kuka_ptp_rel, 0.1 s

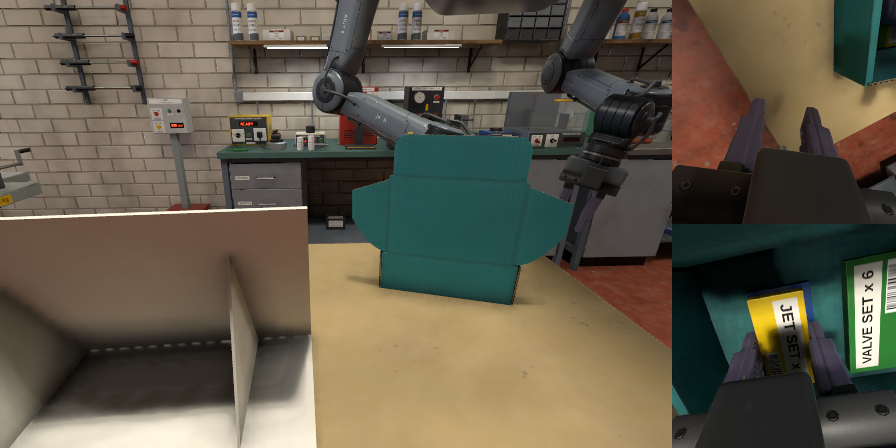R joints -2 21 -62 95 1 -72 69, 234 -44 36, 14 -1 -99, -10 -100 0, 44. L joints -39 -5 7 119 -59 -72 26, 180 151 119, 3 -25 -97, -39 -90 22, 36. Torso joints 708. Base. Camera 903 -188 364, -92 -17 -36, -18 98 -1

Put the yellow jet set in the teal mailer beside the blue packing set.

R: PTP_REL {A1 -0.02, A2 0.03, A3 -0.04, A4 -0.03, A5 0.04, A6 0.07, A7 0.01}
R: GRIP(54.9)
